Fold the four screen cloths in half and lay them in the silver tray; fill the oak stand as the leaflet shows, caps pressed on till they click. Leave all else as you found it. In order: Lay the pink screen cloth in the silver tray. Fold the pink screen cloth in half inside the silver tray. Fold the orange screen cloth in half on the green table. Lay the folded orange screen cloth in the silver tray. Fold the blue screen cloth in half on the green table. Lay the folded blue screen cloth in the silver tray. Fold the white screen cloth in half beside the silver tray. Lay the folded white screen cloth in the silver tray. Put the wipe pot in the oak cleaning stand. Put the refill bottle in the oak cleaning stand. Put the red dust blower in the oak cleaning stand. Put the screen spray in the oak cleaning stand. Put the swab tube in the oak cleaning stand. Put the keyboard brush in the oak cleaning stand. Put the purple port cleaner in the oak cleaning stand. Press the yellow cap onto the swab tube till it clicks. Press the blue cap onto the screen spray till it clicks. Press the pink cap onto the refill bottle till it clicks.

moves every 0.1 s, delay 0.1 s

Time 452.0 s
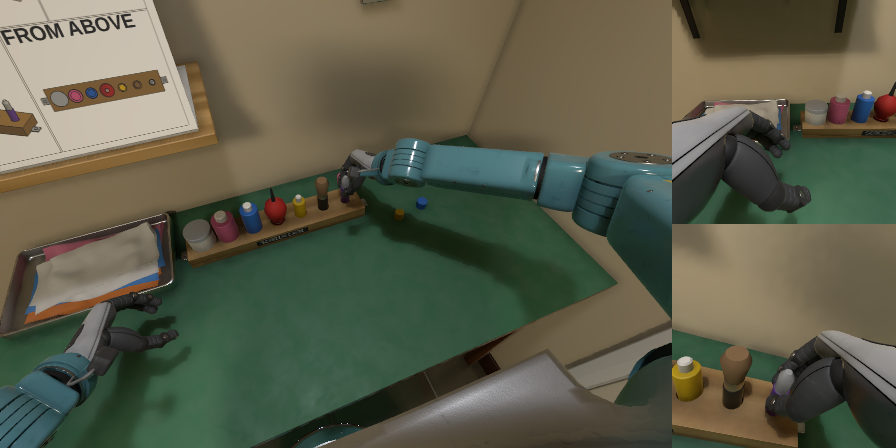C553 R504634374458591500490495599013t515533624i522560625m504562625e585570311 L427627294546579541567500426052t515486624i521419626m504420625e389590190 E480553

R500504500
R500504500
R500503500
hold
hold
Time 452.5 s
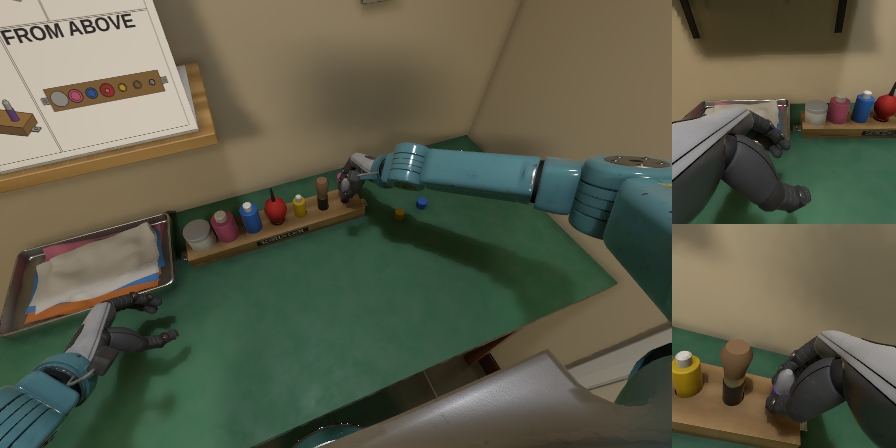C553 R504636375458591500490495599013t515533624i522560625m504562625e584572311 L427627294546579541567500426052t515486624i521419626m504420625e389590190 E480553

hold
Rt500506499i499496499m500498499
Rt500501500i500499500m500499500
Rt500499500i500501500m500501500
Rt500499500i500502500m500502500
Rt500498500i500502500m500503500
Rt500498500i500503500m500503500
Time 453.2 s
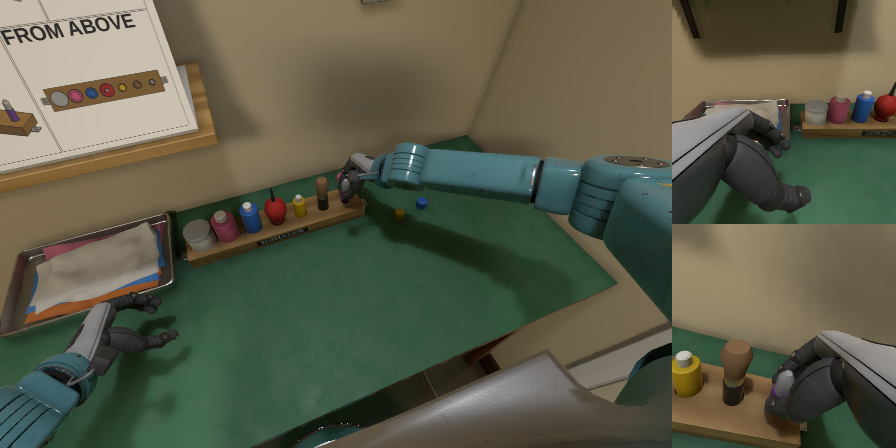C553 R504636375458591500490495599017t515530625i521561626m504564625e584572311 L427627294546579541567500426052t515486624i521419626m504420625e389590190 E480553

Rt500492500i500509500m500508500
Rt500492500i500509500
hold
hold
hold
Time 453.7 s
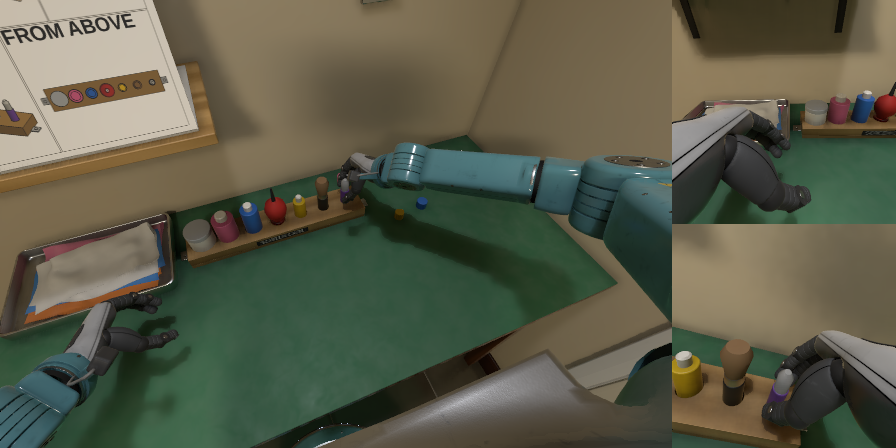C553 R504636375458591500490495599034t515522625i522571626m504572625e584572311 L427627294546579541567500426052t515486624i521419626m504420625e389590190 E480553

R500501500
hold
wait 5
R501499500
R502497500
R503494500
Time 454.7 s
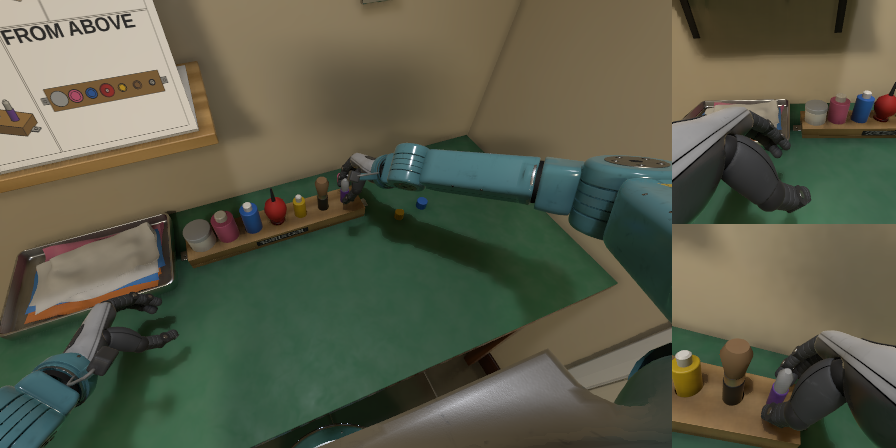C553 R504636374458591500490495599036t514522625i522572626m504572625e585572310 L427627294546579541567500426052t515486624i521419626m504420625e389590190 E480553

R504492500
R506491500
R507491500
R508491500
R509493500
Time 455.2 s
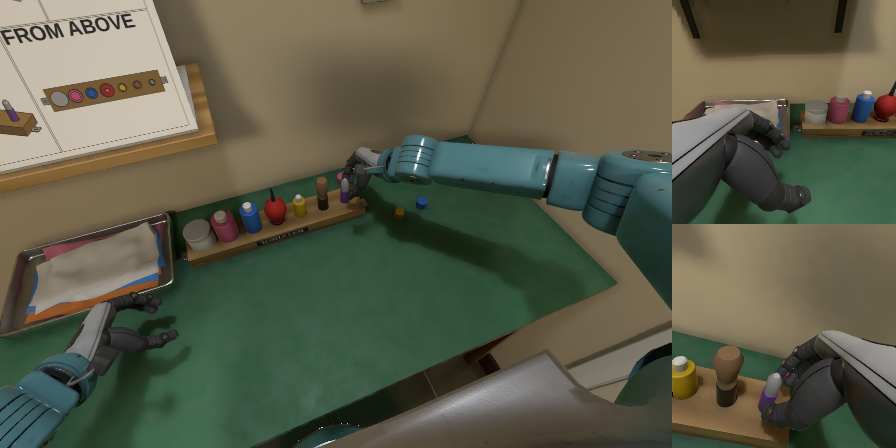C553 R507631374458591501490495599036t514522625i522572626m504572625e588569310 L427627294546579541567500426052t515486624i521419626m504420625e389590190 E480553

R510496499
R512499499499499499500
R515500498499499498500
R518500498499499497500
R520501497498500496500e510489498
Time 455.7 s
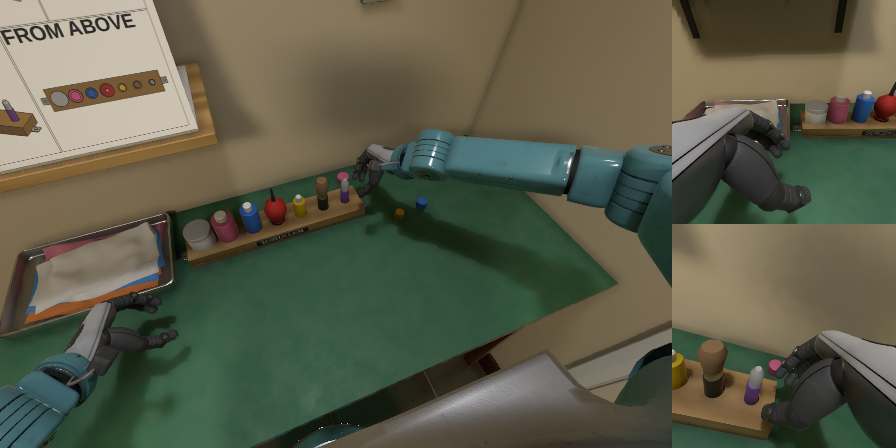C553 R514630374460591499489496599036t514522625i522572626m504572625e592567309 L427627294546579541567500426052t515486624i521419626m504420625e389590190 E480553

R522501496498500495500
R521501496498499495500
R519502496498499496500
R517503497499499496500
R515504496500500496500
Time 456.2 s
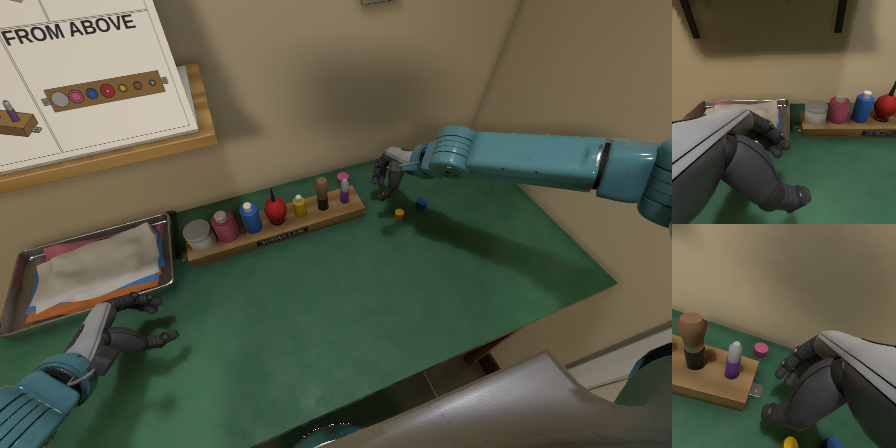C553 R525631372467594496488500599036t514522625i522572626m504572625e598562307 L427627294546579541567500426052t515486624i521419626m504420625e389590190 E480553

R514507496500500495500
R513509496500499495500
R512511497501499494500
R511512497501499494500
R510512497501500495500
